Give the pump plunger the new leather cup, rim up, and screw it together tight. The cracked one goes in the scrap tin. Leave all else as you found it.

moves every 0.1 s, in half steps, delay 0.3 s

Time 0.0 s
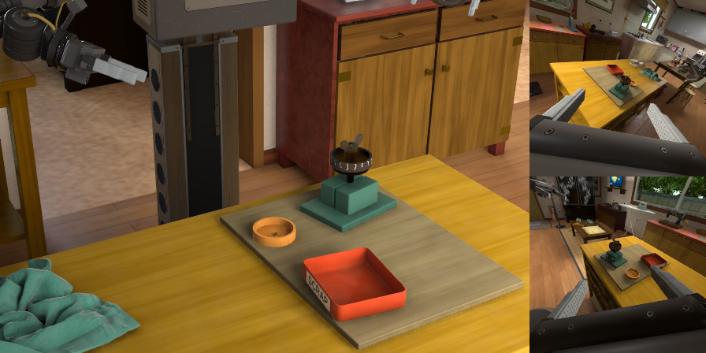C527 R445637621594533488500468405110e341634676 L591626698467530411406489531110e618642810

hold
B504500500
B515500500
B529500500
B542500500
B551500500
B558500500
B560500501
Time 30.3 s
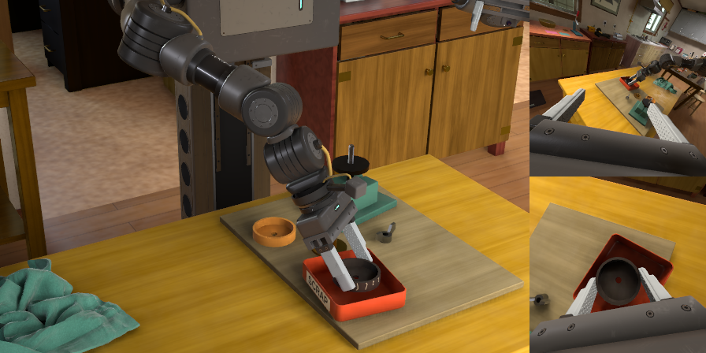C527 R537692545547586478457500410071e456610594 L613626653467530411406489531110e639642764

hold
R500498500
R500484500
R500466500
R496446503500502500500
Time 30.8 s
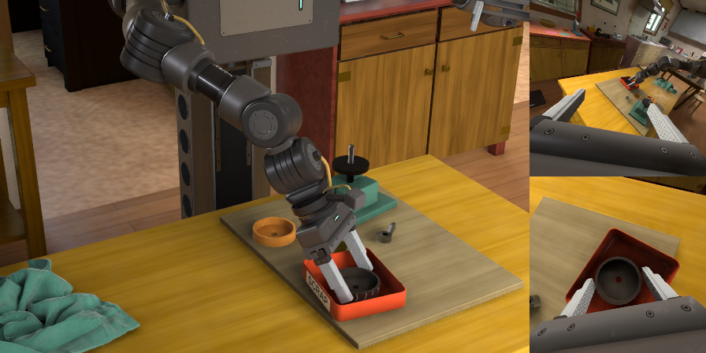C527 R537695545547586478457500410083e456613594 L613626653467530411406489531110e639642764

R494440509500506500505
R477456529500514502500
R459480551500520502500
R444498572502524502500e431482493
R436504583502526502500e436482496
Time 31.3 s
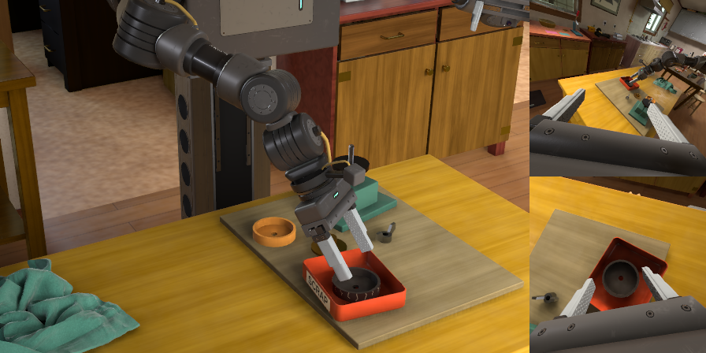C527 R536684546546585476454500411088e454606594 L613626653467530411406489531110e639642764

R431506590503528504500
R430506593503530504500
R430506593505530503500
R431508588504528501500
R441510576502524502500e494490501
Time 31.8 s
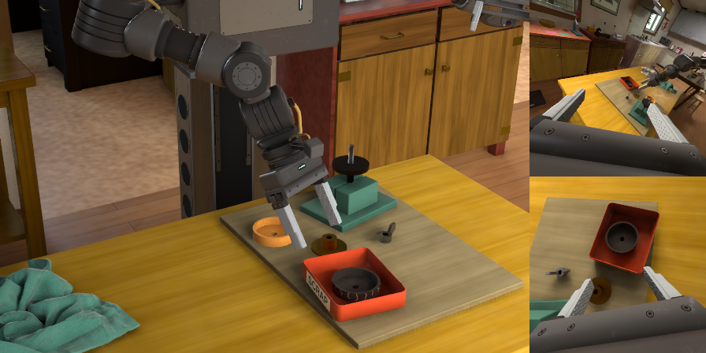C527 R520684566538587467435500424088e438601592 L613626653467530411406489531110e639642764

R451514562503522504500e514488501
R471520538503516504500
R487526517502510502500
R497520505500506502500
R498508500500502502500
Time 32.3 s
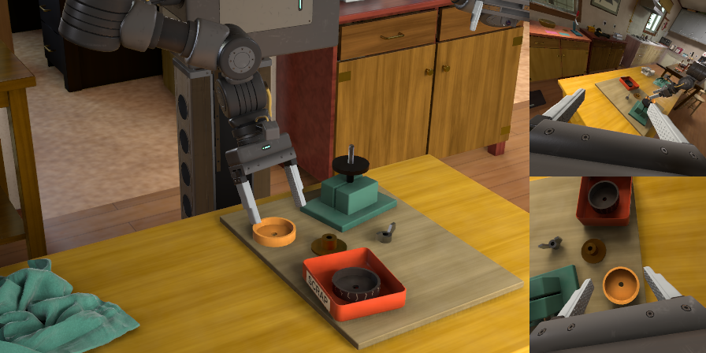C527 R505687586528588461419500441088e434599592 L613626653467530411406489531110e639642764

hold
hold
hold
R500516500500500500497
R500530502500500500496
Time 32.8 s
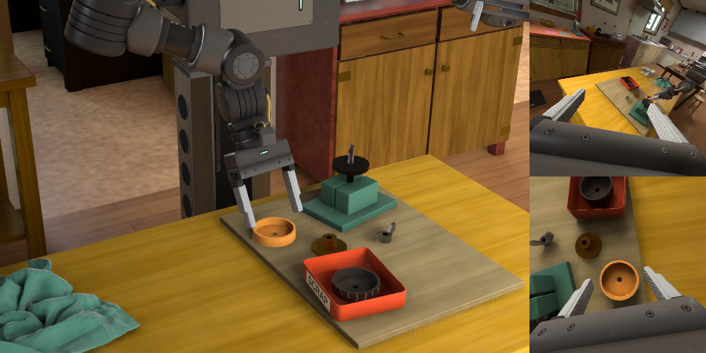C527 R504689587527588461418500443088e435600592 L613626653467530411406489531110e639642764

R500536502
R500530500500500500497
R500518500
hold
R500500500
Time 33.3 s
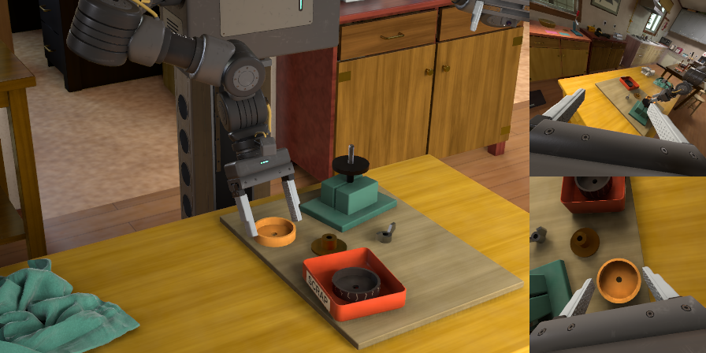C527 R504695587527588461418500443081e436605592 L613626653467530411406489531110e639642764

R500500500500500500497
R500500500500500500496
R500500500500500500497
hold
R498498500500500500497
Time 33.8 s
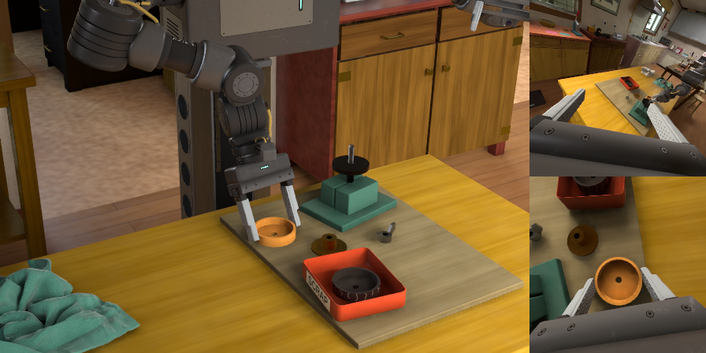C527 R504696587527588461418500443077e436606592 L613626653467530411406489531110e639642764

hold
R500496500
R500484500500500500497
R502466502500498500500
R507438505500494500500
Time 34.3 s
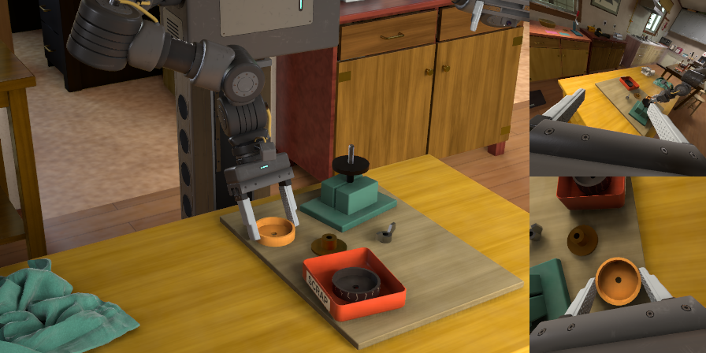C527 R504696587527588461418500443073e436606592 L613626653467530411406489531110e639642764

R514414512500488500497
R528404521500484500500e510424510
R545406532500482500500e527424513
R563418545500482500500e548432515
R573432551500484500497e565444518
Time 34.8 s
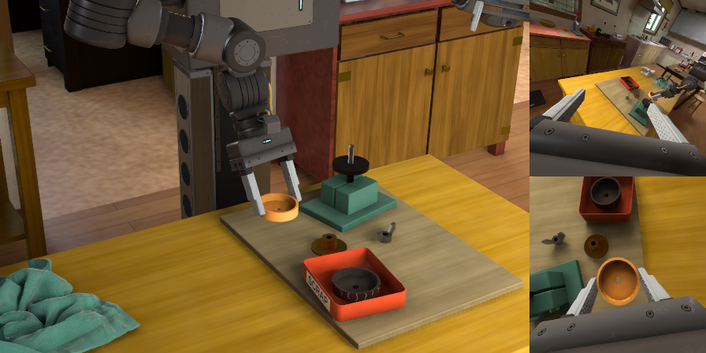C527 R507679589530588463422500437069e435593593 L613626653467530411406489531110e639642764

R580442556500486500496e575452522
R580448556500486500508e576460524
R577454555500486500500e570462528
R571460552500486500508
R557486542500486500500
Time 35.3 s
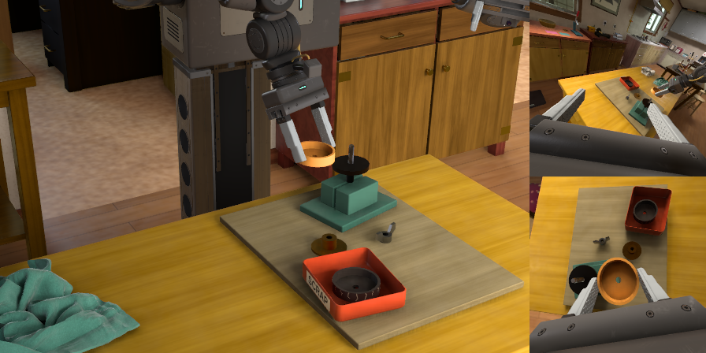C527 R526661603534588468432500427067e452579598 L613626653467530411406489531110e639642764

R540512529500486498500
R521528514502490498500
R507528505
R500518500500498500500
hold
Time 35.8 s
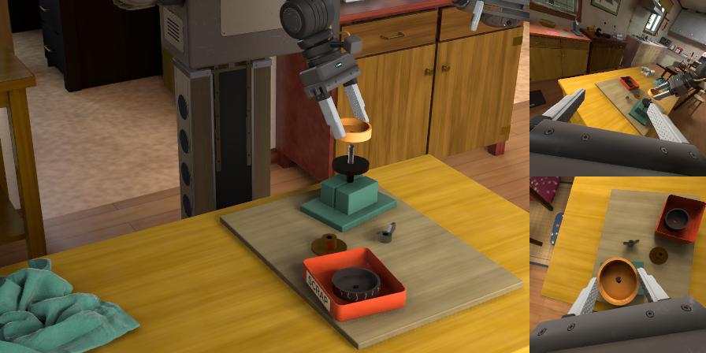C527 R540659612538588472441500419067e464578602 L613626653467530411406489531110e639642764

hold
hold
hold
R498504500
R500510500
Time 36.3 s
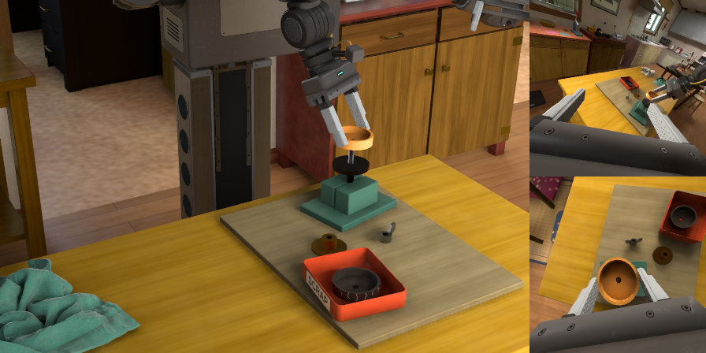C527 R540662612538588472442500419067e465579601 L613626653467530411406489531110e639642764

R500514502
R500510500
R500506500
hold
hold
hold
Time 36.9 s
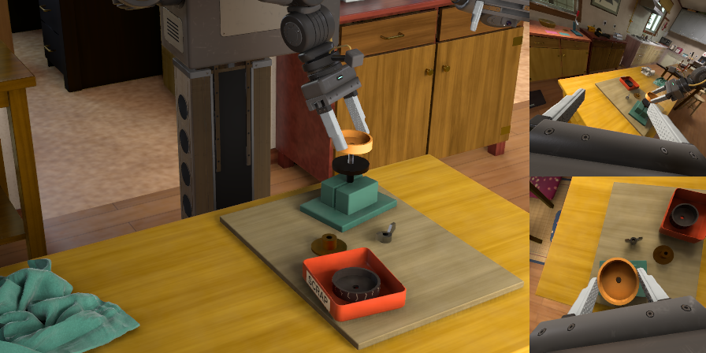C527 R540664612538588472442500419067e465581601 L613626653467530411406489531110e639642764

R500510500
R500522500
R500530500
R500532500
R500528500
R498518502500500500521
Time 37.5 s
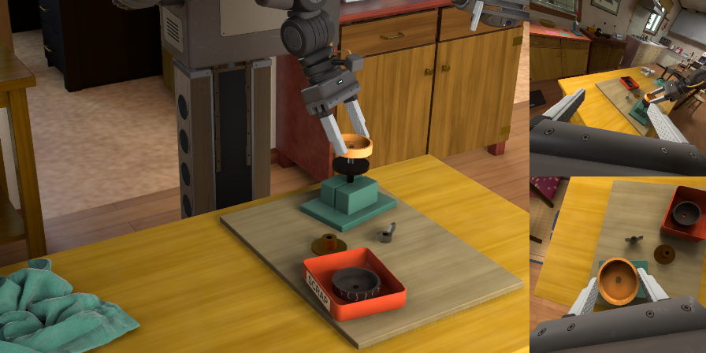C527 R540667612538588472442500419067e466584600 L613626653467530411406489531110e639642764

R498508502
hold
R500500500
R500496500
R500484500
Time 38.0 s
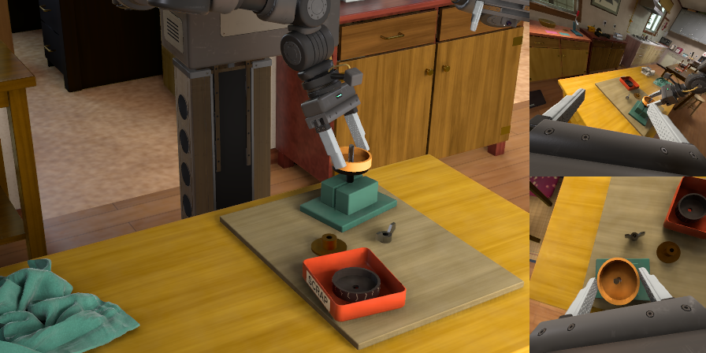C527 R540672612538588472442500419086e467588600 L613626653467530411406489531110e639642764

R500470498
R499446494500502500500e487454508
R495432487500504500500
R487446464500506498500
R480474439500506498497
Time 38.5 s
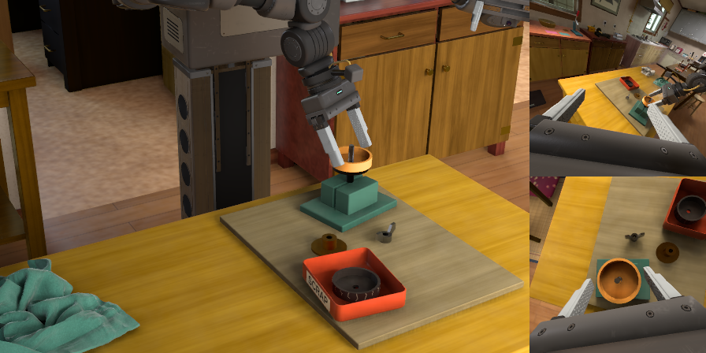C527 R540670612538588472442500419088e466586600 L613626653467530411406489531110e639642764

R472500414500506500500
R467520402498508500497
R468538404498510498500
R472552414498510498497
R477570429500508498500e472552483
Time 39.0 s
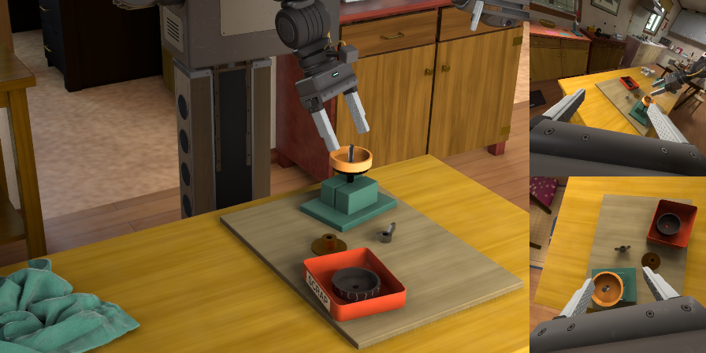C527 R535660598537588470438500422082e453582598 L613626653467530411406489531110e639642764

R481584443500508498497
R489586463498508498500
R494578481498508498497
R497558493
R498536498500502500497
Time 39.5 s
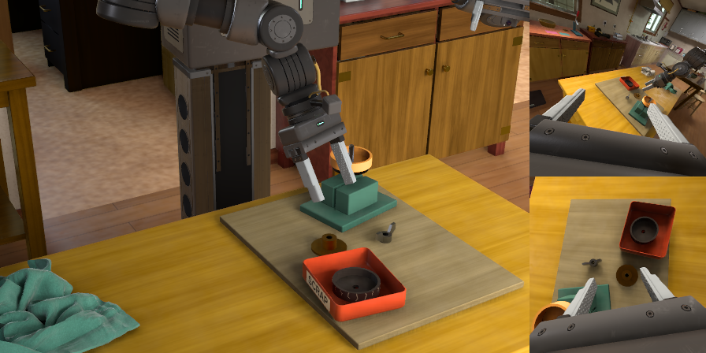C527 R529677578536587467432500427076e447596593 L613626653467530411406489531110e639642764

R500516500
R500504502500500500497
hold
R498500500500500500497
hold
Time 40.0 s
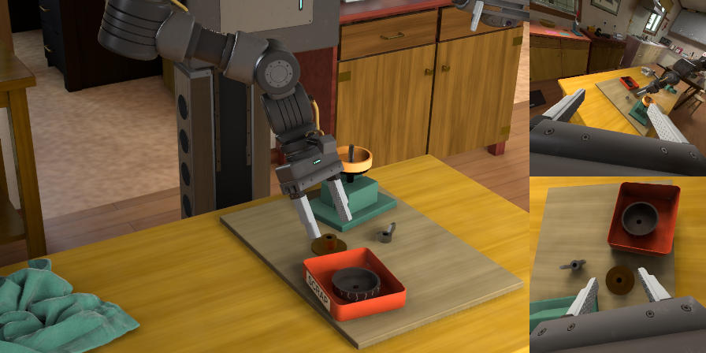C527 R528688577535587465429500429070e448603593 L613626653467530411406489531110e639642764

R500500500500500500497
hold
R500500500500500500497
hold
R500504500500500500478
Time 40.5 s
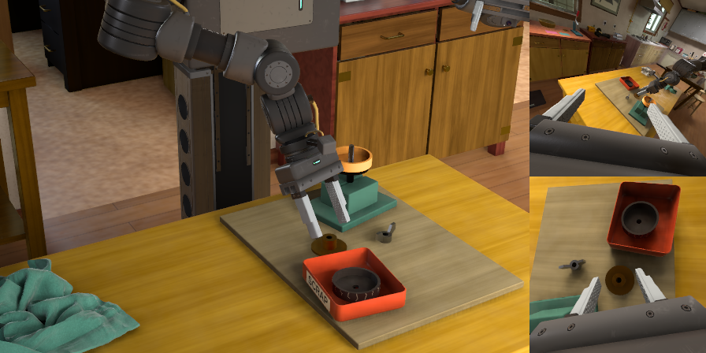C527 R528688577535587465429500429061e448603593 L613626653467530411406489531110e639642764

R500518502
R498530502
R498532500
R500526498
hold
